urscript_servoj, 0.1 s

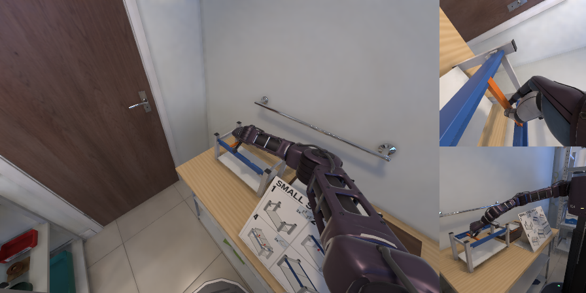R joints 72 34 -85 63 34 -41 25, 704 -232 160, 30 -37 -88, 91 37 16, 1, tips 11 30 105, 14 50 107, 6 38 54, -8 36 48, -18 34 44. Torso joints 735. Base. Camera 133 -17 663, 73 -13 -67, -18 -98 0
servoj([1.2547, 0.5990, -1.4836, 1.1069, 0.5974, -0.7078, 0.4358])
rq_move(252)
set_thumb([0.011, 0.030, 0.105])
set_index([0.014, 0.050, 0.107])
set_middle([0.006, 0.038, 0.054])
set_ring([-0.008, 0.036, 0.048])
set_little([-0.018, 0.034, 0.044])
set_torso([0.735])
set_base([0.000, 0.000, 0.0000])

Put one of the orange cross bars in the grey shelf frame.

servoj([1.2539, 0.5978, -1.4840, 1.1043, 0.5983, -0.7063, 0.4348])
rq_move(255)
set_thumb([0.012, 0.035, 0.104])
set_index([0.014, 0.045, 0.106])
set_ring([-0.008, 0.035, 0.047])
set_little([-0.017, 0.034, 0.043])
set_base([0.000, 0.000, -0.0001])
